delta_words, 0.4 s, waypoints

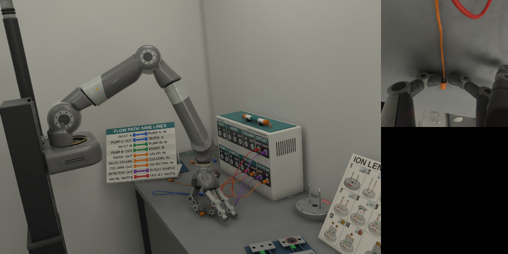R -14 685 1283, -7 98 -17, 74 -6 -67, 13, tips 0 -19 157, 30 122 159, 0 17 160, -30 125 157. Base. Camera 689, -3 25 97, 99 11 0

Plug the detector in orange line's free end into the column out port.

R down 1 ccw 1 close 12t500505501i500502498m500492500r500500500 B500500500
